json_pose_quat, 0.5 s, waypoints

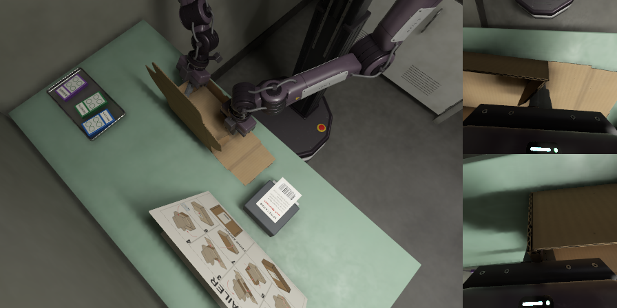R 495 -179 25, 53 -2 -84, 5 100 1, 9. L 468 39 22, 9 -7 -99, 4 100 -7, 0. Base. Camera 760 313 902, -24 -24 -94, -72 70 1
{"right": {"position": [0.495, -0.179, 0.025], "rotation": [0.279, 0.023, 0.960, -0.003], "gripper": 0.009}, "left": {"position": [0.468, 0.039, 0.022], "rotation": [0.044, 0.017, 0.998, -0.036], "gripper": 0.000}, "base": [0.000, 0.000, 0.000]}

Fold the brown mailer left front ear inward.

{"right": {"position": [0.494, -0.180, 0.020], "rotation": [0.288, 0.020, 0.958, -0.003], "gripper": 0.000}, "left": {"position": [0.444, 0.007, 0.021], "rotation": [0.045, 0.016, 0.998, -0.037]}}
